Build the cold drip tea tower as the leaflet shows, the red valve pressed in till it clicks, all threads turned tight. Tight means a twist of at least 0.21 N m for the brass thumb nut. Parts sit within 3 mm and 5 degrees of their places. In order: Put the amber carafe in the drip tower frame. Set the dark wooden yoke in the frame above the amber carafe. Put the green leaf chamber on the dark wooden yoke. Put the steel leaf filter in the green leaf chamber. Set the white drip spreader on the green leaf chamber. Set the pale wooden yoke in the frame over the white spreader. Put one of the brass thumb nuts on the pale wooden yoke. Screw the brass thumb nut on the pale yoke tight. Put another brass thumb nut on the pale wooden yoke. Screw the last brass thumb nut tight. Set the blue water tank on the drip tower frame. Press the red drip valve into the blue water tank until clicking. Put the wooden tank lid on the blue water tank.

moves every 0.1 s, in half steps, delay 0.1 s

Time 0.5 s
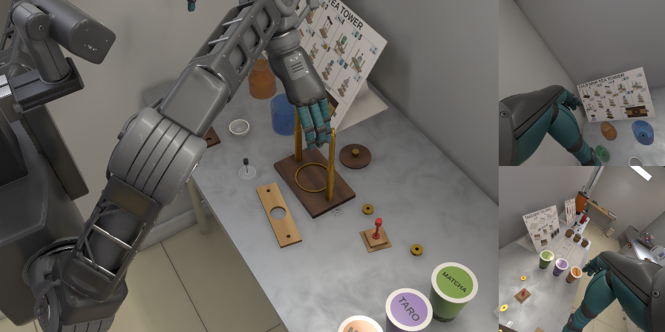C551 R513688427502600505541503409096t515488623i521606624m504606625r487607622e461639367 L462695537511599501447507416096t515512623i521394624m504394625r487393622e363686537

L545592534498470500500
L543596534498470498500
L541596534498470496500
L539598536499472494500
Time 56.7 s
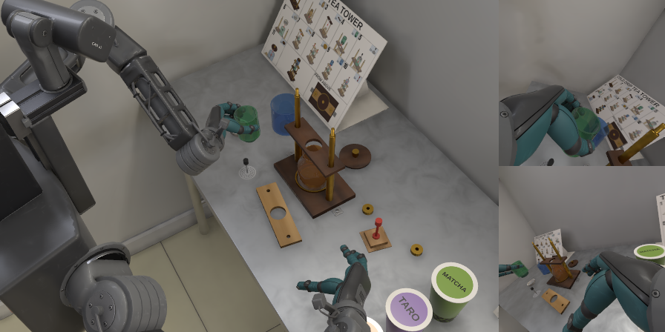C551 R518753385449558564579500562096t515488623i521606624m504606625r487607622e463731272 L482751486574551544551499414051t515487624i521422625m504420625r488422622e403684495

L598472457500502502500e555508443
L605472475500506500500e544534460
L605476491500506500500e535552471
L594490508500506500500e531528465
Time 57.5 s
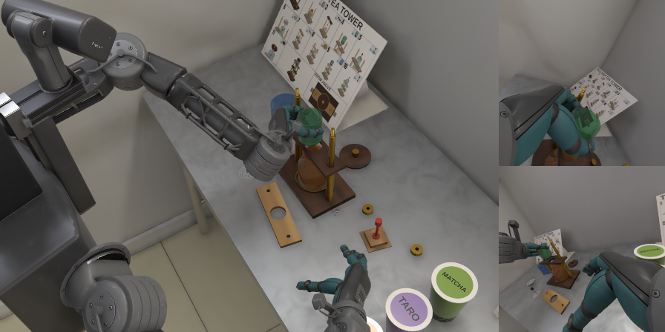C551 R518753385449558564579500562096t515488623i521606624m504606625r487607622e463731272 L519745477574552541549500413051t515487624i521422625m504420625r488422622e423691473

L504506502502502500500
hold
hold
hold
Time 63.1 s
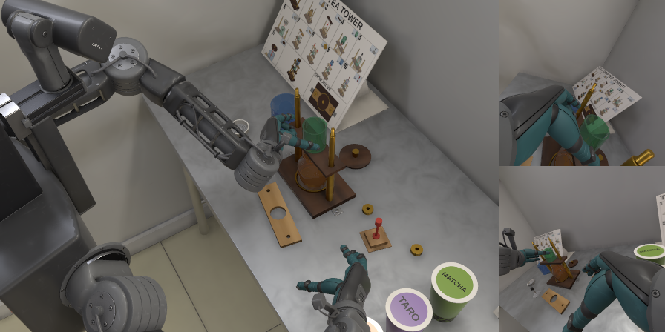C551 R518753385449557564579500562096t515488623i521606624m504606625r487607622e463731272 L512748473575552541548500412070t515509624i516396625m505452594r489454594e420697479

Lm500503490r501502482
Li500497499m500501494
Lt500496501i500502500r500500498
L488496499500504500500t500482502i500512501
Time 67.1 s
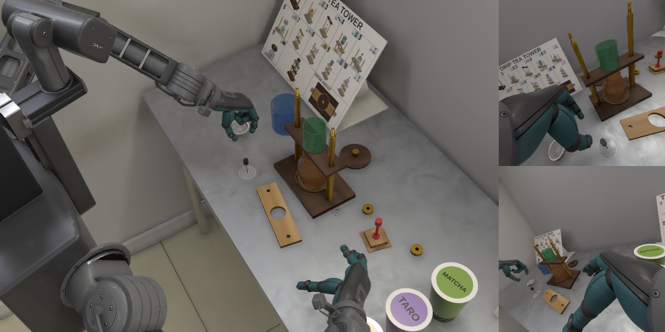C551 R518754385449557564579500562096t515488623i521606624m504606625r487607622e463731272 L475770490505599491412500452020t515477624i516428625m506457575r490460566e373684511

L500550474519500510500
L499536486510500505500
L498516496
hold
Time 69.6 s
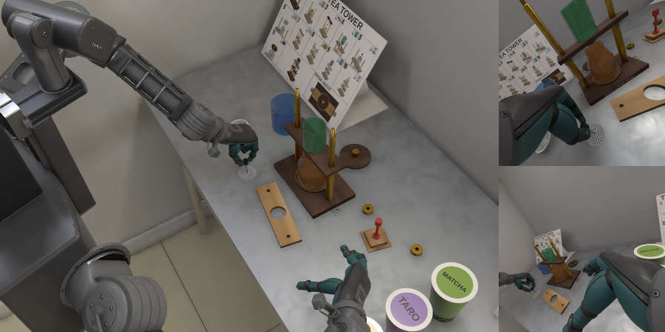C551 R518753385449557564579500562096t515488623i521606624m504606625r487607622e463731272 L476788487500600500412500452003t515466625i516440626m506457574r490460566e383693509

L500502500t500490496i501510496m500500497r500500497
Lt501488496i502512496
Lm500500497r500500497
Lm500500497r500500497
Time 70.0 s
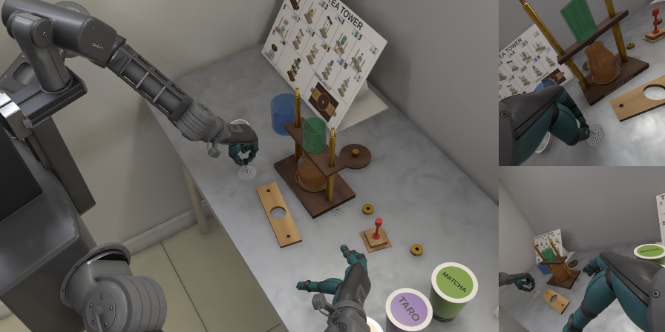C551 R518753385449557564579500562096t515488623i521606624m504606625r487607622e463731272 L476789487500600500412500452001t515465624i516441625m506456572r490460563e383693509

Lt501488496m500500497
Lm500500497r500500497
hold
L500498500m500500497r500499497
L500484500
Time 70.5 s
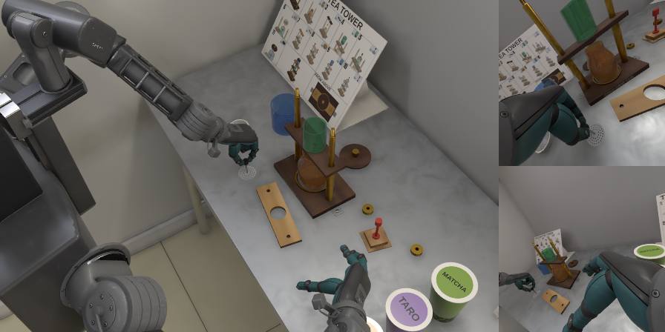C551 R518753385449557564579500562096t515488623i521606624m504606625r487607622e463731272 L476788487500600500412500452001t515465624i516441625m506456568r490460559e383693509

L502464498m500500497r500499498e496474498
L506444497e497458494
L511428491t502489497m500499498r500499499
L517414485
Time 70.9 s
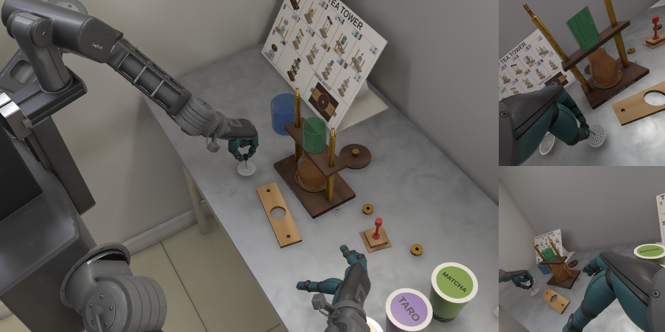C551 R518754385449557564579500562096t515488623i521606624m504606625r487607622e463731272 L476782487501600500412500452001t515465624i516441625m507456565r490459557e382689509

L526406478
L533406473
L537408473
L541408472
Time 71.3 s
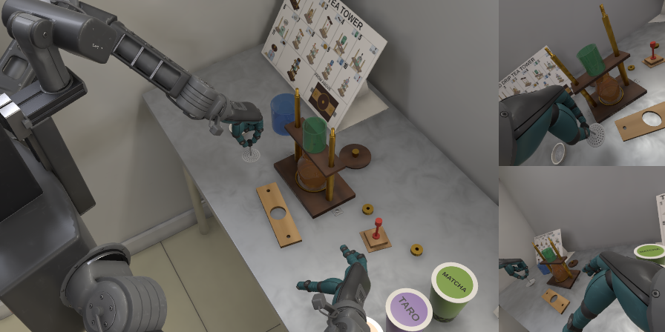C551 R518753385449557564579500562096t515488623i521606624m504606625r487607622e463731272 L482760482500600500412500452002t515465624i516441625m507455564r490458556e383676505

L545410472
L549412472e531462469
L552416475
L564420482
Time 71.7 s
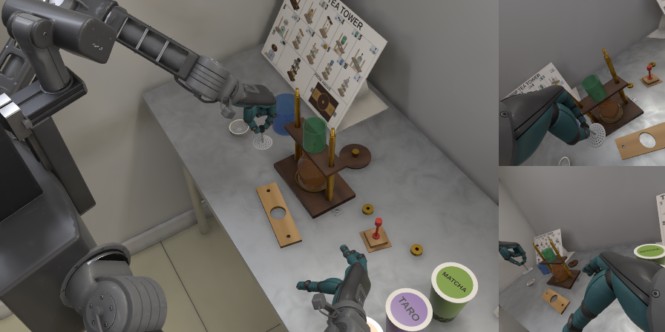C551 R518753385449557564579500562096t515488623i521606624m504606625r487607622e463731272 L491741475500600500412500452002t515465624i516441625m507455564r490458556e389669498

L571430490
L582442501
L587460510
L581484515
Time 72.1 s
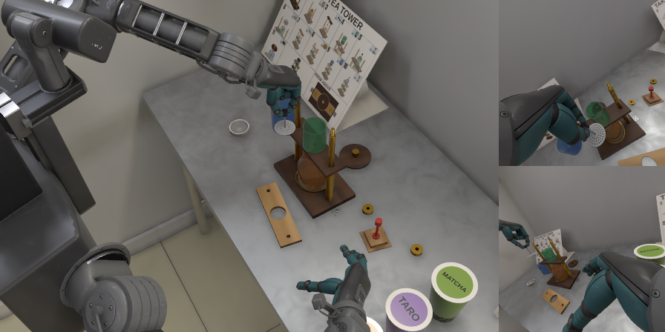C551 R518754385449557564579500562096t515488623i521606624m504606625r487607622e463731272 L505728474500600500412500452002t515465624i516441625m507455564r490458556e397668493

L567506516
L543524512
L521532508
L506524505
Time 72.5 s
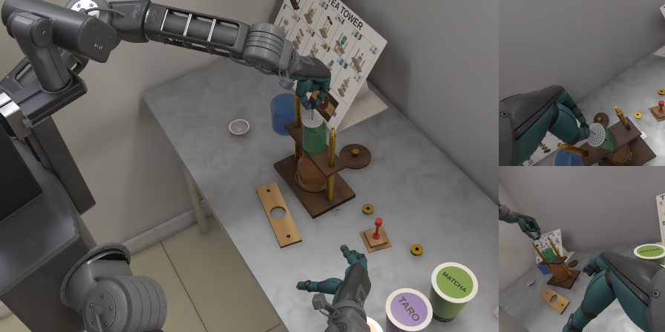C551 R518753385449557564579500562096t515488623i521606624m504606625r487607622e463731272 L519728476500600499412499452002t515465624i516441625m507455564r490458556e408674486

hold
hold
hold
L498502502502500498500
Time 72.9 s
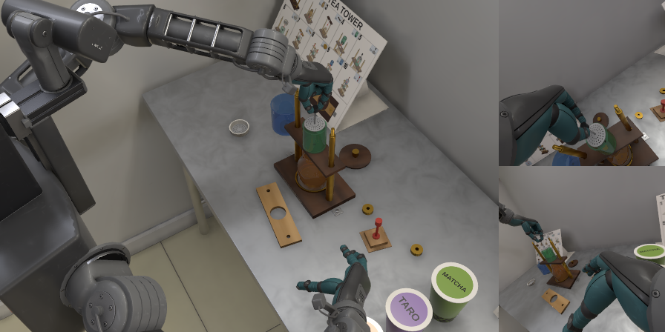C551 R518753385449557564579500562096t515488623i521606624m504606625r487607622e463731272 L520731477500600500412500452002t515465624i516441625m507455564r490458556e409675486

L498508502
L498512502
L498512500
L500512500
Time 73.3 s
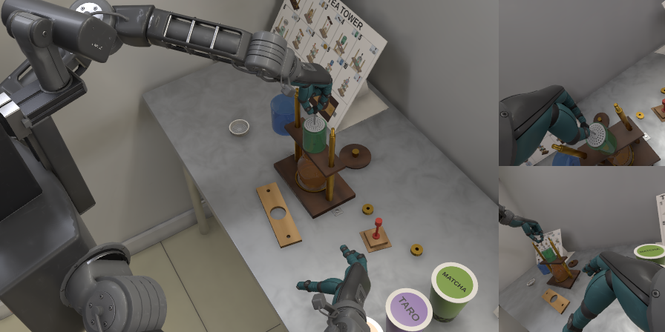C551 R518754385449557564579500562096t515488623i521606624m504606625r487607622e463731272 L519733477501600501412501452002t515465624i516441625m507455564r490458556e409676486

L500512500
L500516500
L500520500
L500528500
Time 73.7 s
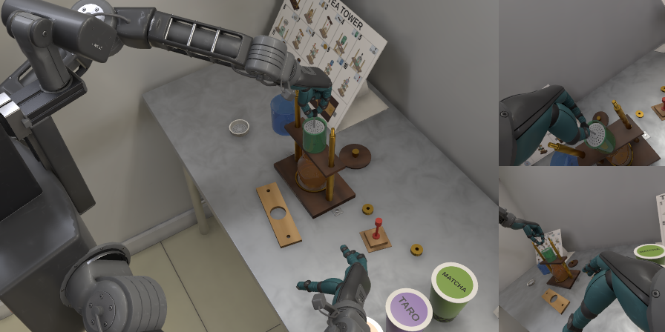C551 R518753385449557564579500562096t515488623i521606624m504606625r487607622e463731272 L519735477501600501412501452002t515465624i516441625m507455564r490458556e409677486

L500532500
L500534500
L500534500
L500532500
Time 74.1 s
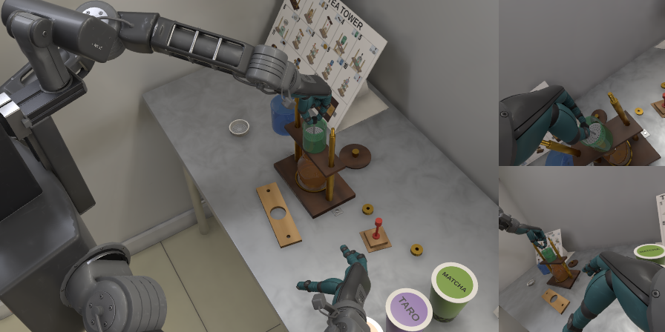C551 R518753385449557564579500562096t515488623i521606624m504606625r487607622e463731272 L520743477501600501412501452002t515465624i516441625m507455564r490458556e410680487

L500530500
L500524500t502488496m500500499r500499499
L500518500
hold
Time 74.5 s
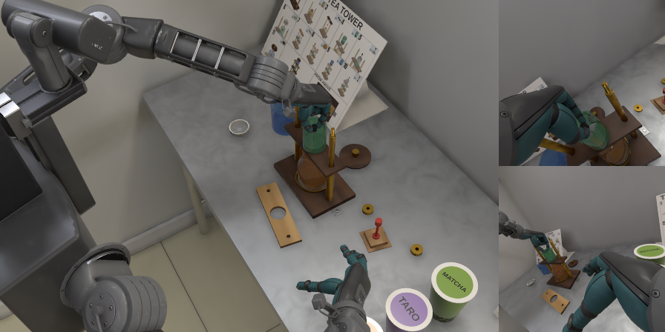C551 R518754385449557564579500562096t515488623i521606624m504606625r487607622e463731272 L520748477501600501412501452002t515465624i516441625m507455563r490458556e410682487

hold
L498504498
hold
Lt502492497i501509497
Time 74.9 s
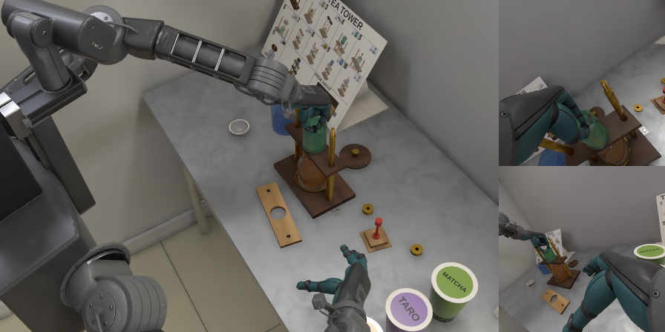C551 R518754385449557564579500562096t515488623i521606624m504606625r487607622e463731272 L520749477501600501412501452001t515464624i516441625m507455563r490457555e410682487

L500504500t501497499i500503499
Lt500501500i500499500
Lt500502500i500498500
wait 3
Li500497500
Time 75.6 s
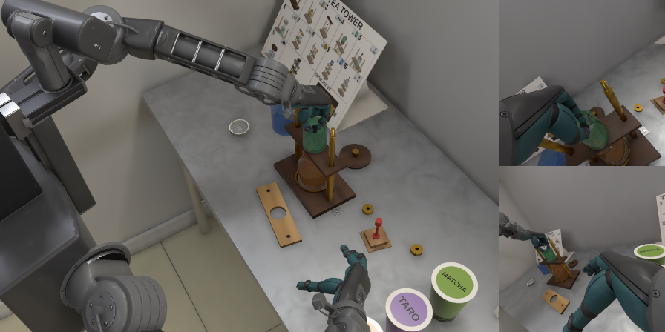C551 R518753385449557564579500562096t515488623i521606624m504606625r487607622e463731272 L520749477501600501412501452002t515465624i516441625m507455563r490457555e410682487

L498500500t500503500
L498490500
L500478500t500503501i499496501
L500468500t500502501e496482496
L500464500i500501500m500500502r500501502e494478495
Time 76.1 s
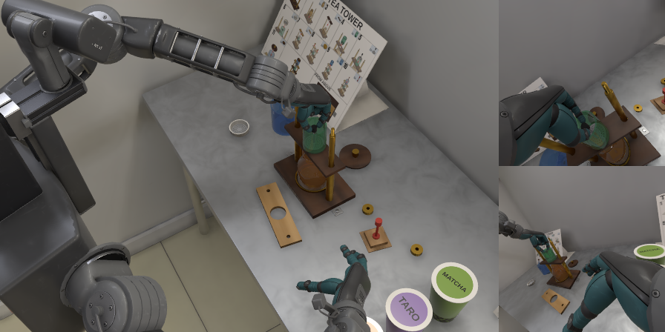C551 R518754385449557564579500562096t515488623i521606624m504606625r487607622e463731272 L519746477501600501412501452006t515467624i516437626m507455563r490457555e410680487

L500476500m500501505r500502506
Lm500503506r500502508
Lm500501506r500502506
Li499500500m500499504r500501504
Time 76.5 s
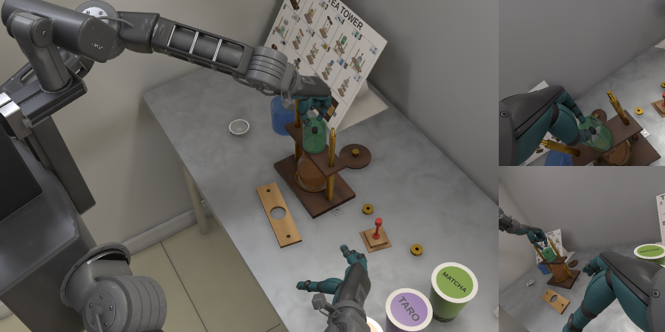C551 R518753385449557564579500562096t515488623i521606624m504606625r487607622e463731272 L519742477501600501412501452005t515468624i516438625m507457568r490459562e409678487

L498496500t500506500i499494500m500499504r500500503
L490474503494498497500t500518500i499482500r500500502
L479450510489496493500t500529500i500472500
L462434519481494488500t500524500i500476500m500500502
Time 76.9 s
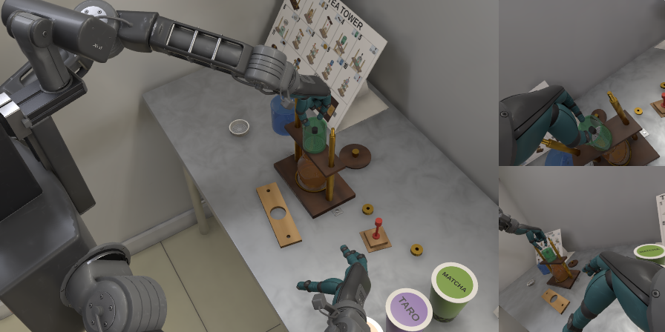C551 R518753385449557564579500562096t515488623i521606624m504606625r487607622e463731272 L518738477502600498413501451022t515479625i515427626m507457573r490460566e406676489

L448432523473492484500
L442438525470490481500
L442450525470490481500
L441462527470492481500t500501500
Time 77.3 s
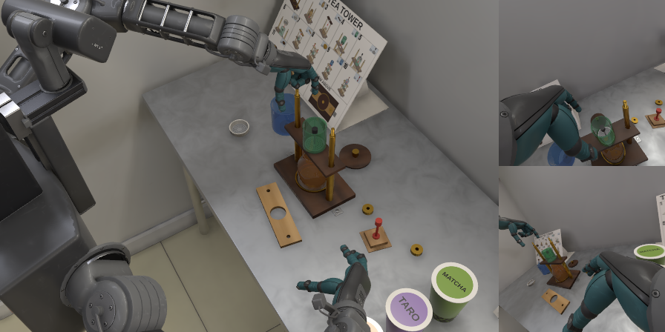C551 R518753385449557564579500562096t515488623i521606624m504606625r487607622e463731272 L508724482515597480416502446051t515498625i515408626m507457574r490460566e388673501

L441470527470492479500
L441482527470494479500
L444492525472496477500e411528534
L443506527472496477500
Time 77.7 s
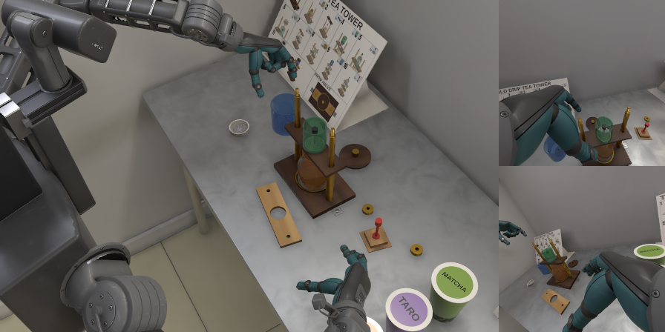C551 R518753385449557564579500562096t515488623i521606624m504606625r487607622e463731272 L496719487531587461419502441052t515499625i515408626m507457574r490460566e369678510

L443518527470498477500
L445534527470498477500
L447546529470498477500
L447564531472500477500
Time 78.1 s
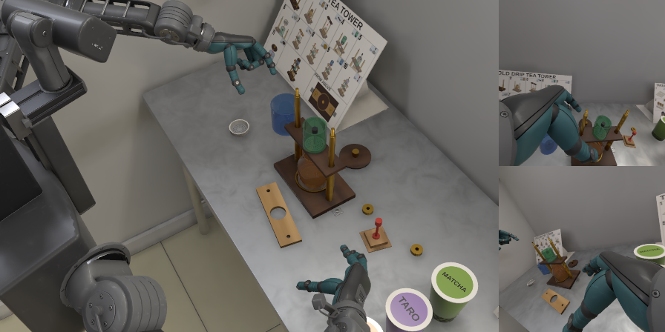C551 R518753385449557564579500562096t515488623i521606624m504606625r487607622e463731272 L486722491543572446421503439052t515499625i515408626m507457574r490460566e355687515

L447578533472500477500
L451588536474498480500
L454592538480496482500e451584492
L458594540485492487500e457582486
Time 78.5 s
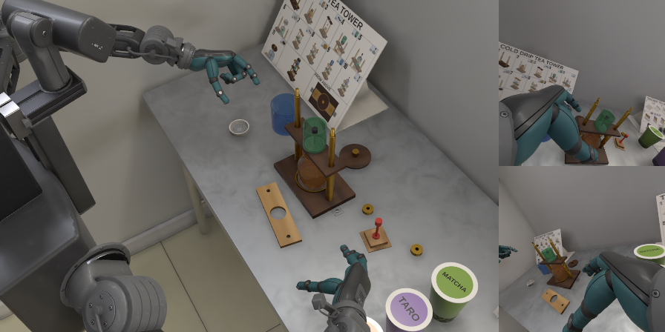C551 R518753385449557564579500562096t515488623i521606624m504606625r487607622e463731272 L474739499555550433422503438052t515499625i515408626m507457574r490460566e338707515

L462590543489490491500e465580483
L466588547494484495500e470566481
L467586551500480500500e473546484
L474568546504478504500e485512493
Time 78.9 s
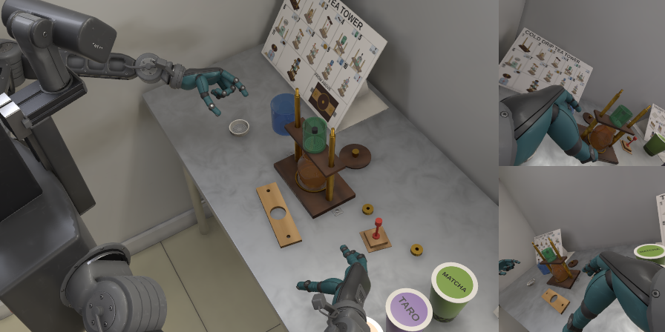C551 R518753385449557564579500562096t515488623i521606624m504606625r487607622e463731272 L467758509564543436428503431052t515499625i515408626m507457574r490460566e331721511

L483550537503480506500e501474506
L489538531505482507500e513446513
L489536531505480509500e523436516
L489534529505480510500e537428517
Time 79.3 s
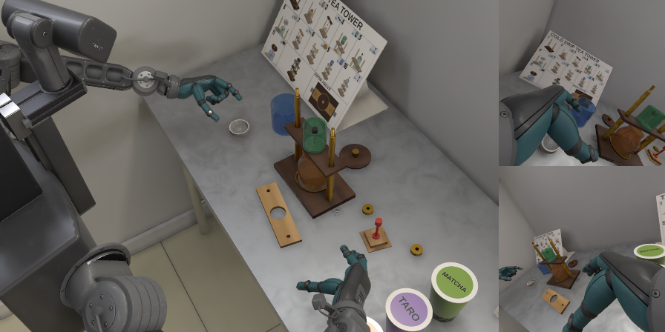C551 R518753385449557564579500562096t515488623i521606624m504606625r487607622e463731272 L464768517570547447439502421052t515499625i515408626m507457574r490460566e333713513

L491534531507480511500
L493534534507480513500
L497544534507476517500
L501550532506476519500
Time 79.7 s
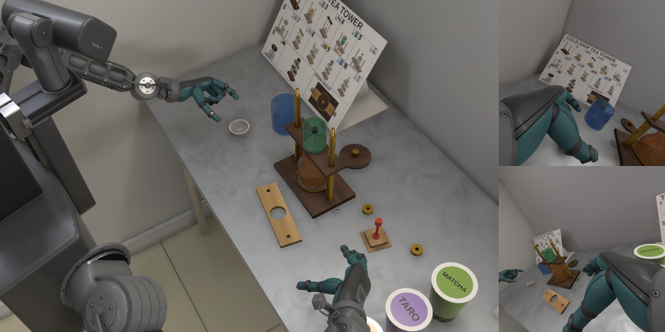C551 R518753385449557564579500562096t515488623i521606624m504606625r487607622e463731272 L463776525573555460451501413052t515499625i515408626m507457574r490460566e342701516

L506554523507480515500
L509546509503488510500e554494503
L506528501e532496501
hold
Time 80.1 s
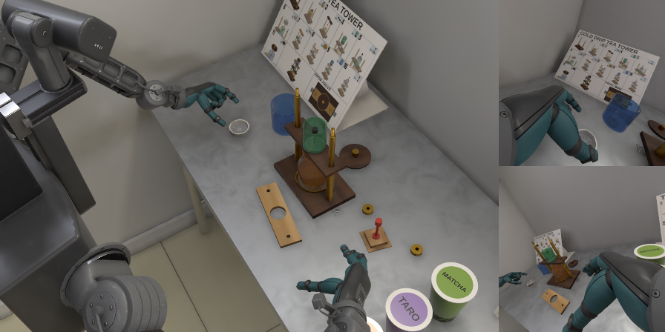C551 R518753385449558564579500562096t515488623i521606624m504606625r487607622e463730272 L464786529572562471462500407052t515499625i515408626m507457574r490460566e353698516

L500502500
hold
hold
L509518495t500499500i500502500
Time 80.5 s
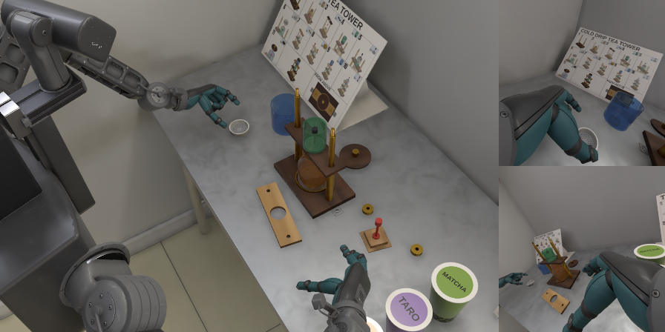C551 R518753385449557564579500562096t515488623i521606624m504606625r487607622e463731272 L464786529572563471462500407052t515499625i515408626m507457574r490460566e353698516

L515534493t500498500
L519546490t500493500i500507500m500500498r500500498
L519548492t500499500i500501500m499500500r500500501
L517542493t500495500i500505500m500500499r500500499
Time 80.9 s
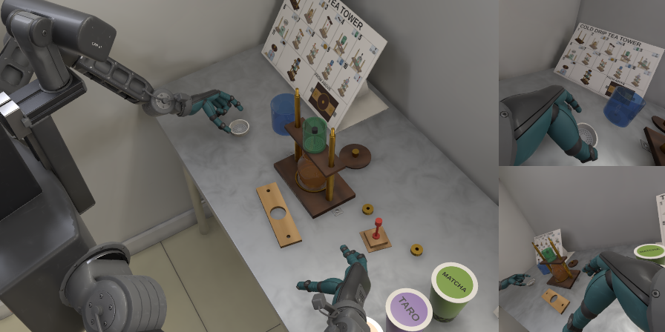C551 R518753385449557564579500562096t515488623i521606624m504606625r487607622e463731272 L467792528572563471462500407048t515496625i515411626m507456574r490460565e357703516

L510530497t500501500i500498500m500500501r500500501
L506516497
hold
hold
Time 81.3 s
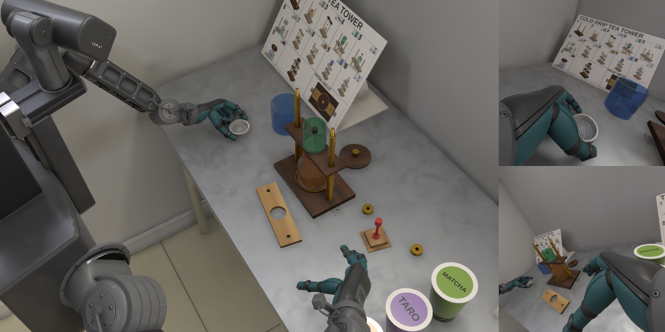C551 R518753385449557564579500562096t515488623i521606624m504606625r487607622e463731272 L469799527572563471462500407046t515495625i515411626m506457574r490460566e361708515

hold
Lt500497500i500504500
hold
Lt500497500i500504500
Lt500497500i500504500
Li500504500
Lt500497500i500504500
Lt500497500i500504500
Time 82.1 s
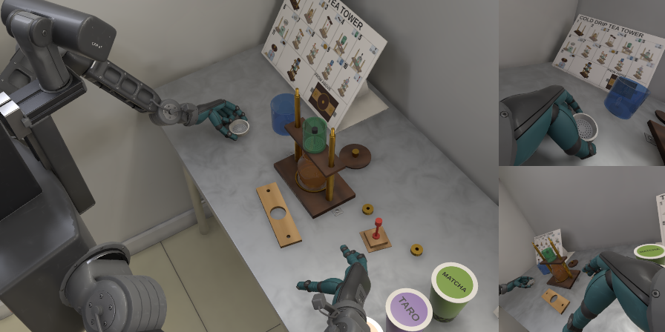C551 R518753385449557564579500562096t515488623i521606624m504606625r487607622e463731272 L469799527572563471462500407037t515490625i515419626m506457574r490460566e361708515

Lt500497500i500505500
Lt500501500i500500499
Lt500497500i500504500m500500499
Lt500491499i501508499m500500497r500500497
Lt500488499i501511499
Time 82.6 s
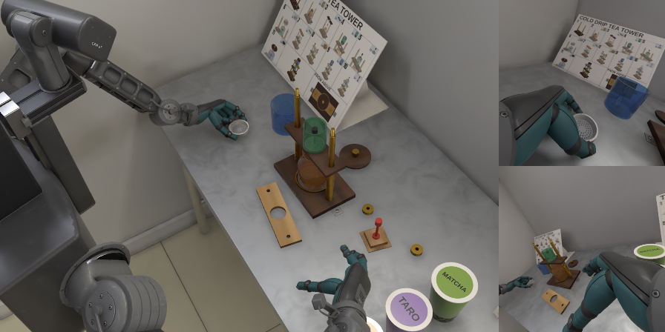C551 R518753385449557564579500562096t515488623i521606624m504606625r487607622e463731272 L469799527572563471462500407037t515490625i515420625m506456574r490460566e361708516

Lm500500497r500500497
Lt501487499i501512499m500500497r500500497
Lm500500497
Lm500500497r500500497
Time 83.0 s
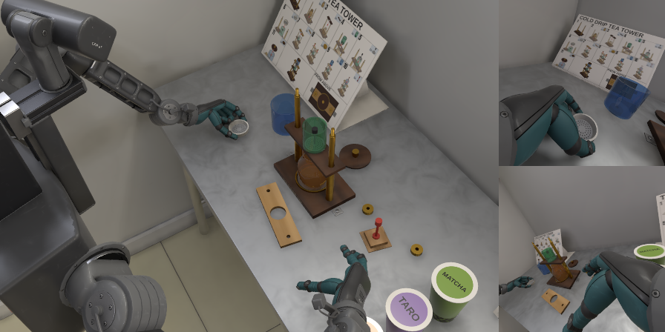C551 R518753385449557564579500562096t515488623i521606624m504606625r487607622e463731272 L469799527572563471462500407035t515488624i515421625m506456569r490460561e361708516

Lm500500497r500499497
L500490500
L500472498502498500500m500500497r500499498
L503450486500494500500
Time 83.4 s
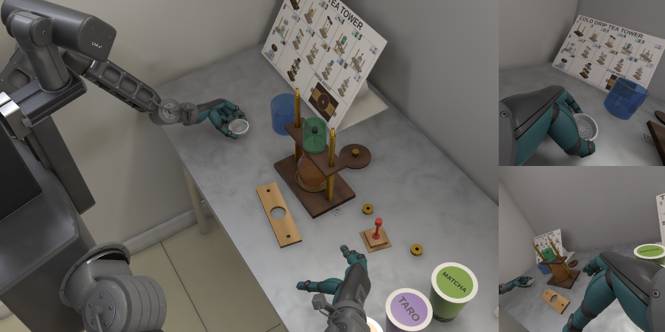C551 R518753385449557564579500562096t515488623i521606624m504606625r487607622e463731272 L469797526572563471463501407035t515488624i515421626m506456566r490459558e361706516

L509432467500488500500m500499497r500499498
L511426443500478500500
L513428421498470500500
L514434407498466500500
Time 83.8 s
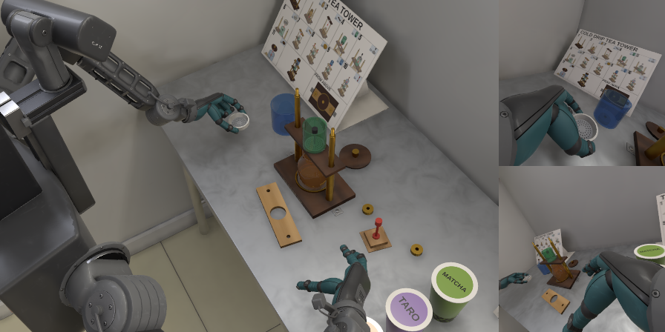C551 R518754385449557564579500562096t515488623i521606624m504606625r487607622e463731272 L471783518576562480474500403035t515488624i515421626m506455563r490458556e363696515

L515440401500464500500
L513444397500462500500
L512446393498462500500
L510446392500462498500
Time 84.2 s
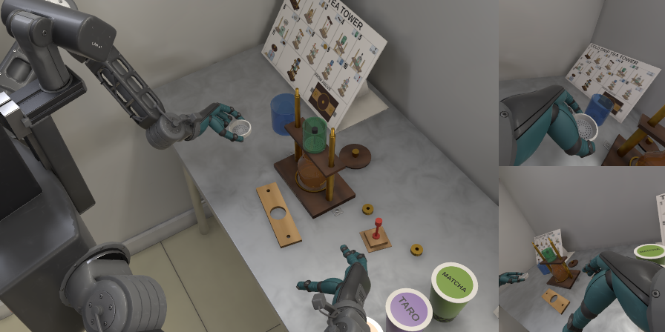C551 R518754385449557564579500562096t515488623i521606624m504606625r487607622e463731272 L473769495579562502504499400035t515488624i515421626m506455563r490458556e380686509

L506448392500462498500
L502446392500464498500
L500442394500466500500e592482436
L506440408500472500500e578472435
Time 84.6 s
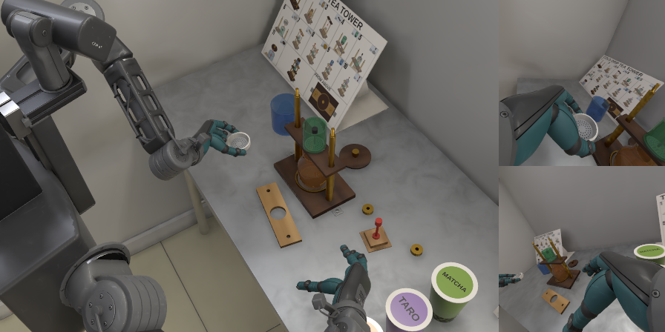C551 R518754385449557564579500562096t515488623i521606624m504606625r487607622e463731272 L473758474576561523530499404035t515488624i515421626m506455563r490458556e399684498

L520438430500480500500e560472439
L542442460500488500500e541462445
L569448488500498500500e524460458
L589456512500506500500
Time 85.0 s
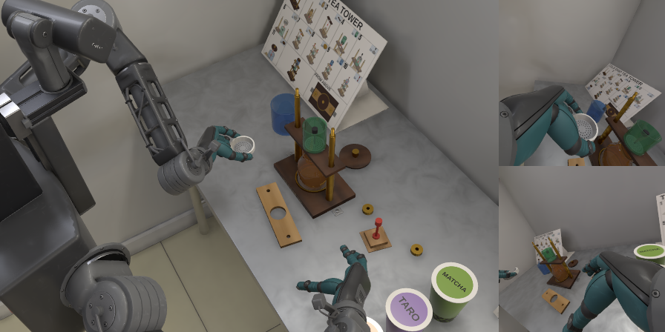C551 R518754385449557564579500562096t515488623i521606624m504606625r487607622e463731272 L481746464573561530538499408035t515488624i515421626m506455563r490458556e408676487

L600462527500510500500
L603472535500512502500e512490483
L605480540500514502500e519448445
L599488541500516500500e525414404
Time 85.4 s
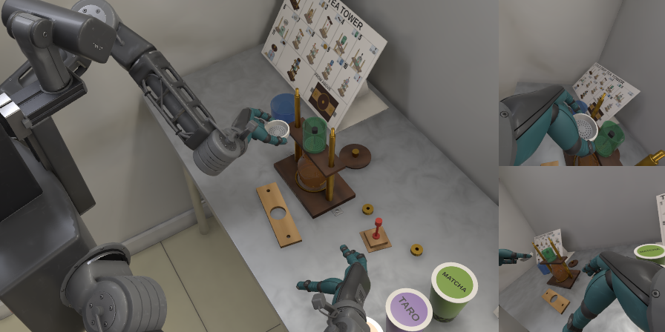C551 R518753385449557564579500562096t515488623i521606624m504606625r487607622e463731272 L500740469574562525533500405035t515488624i515421626m506455563r490458556e410675484

L587494538500514500500e529418376
L567504532500510500500e530452388
L544514522500506500500e524488430
L523518512500504500500e517506469
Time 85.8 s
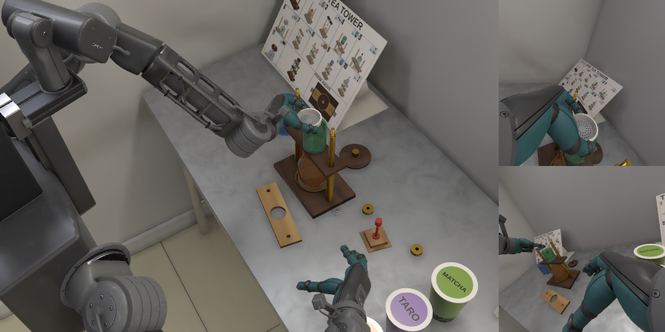C551 R518753385449557564579500562096t515488623i521606624m504606625r487607622e463731272 L517740476576562519524500403035t515488624i515421626m506455563r490458556e415660462

L510512505
hold
hold
hold
L498502500
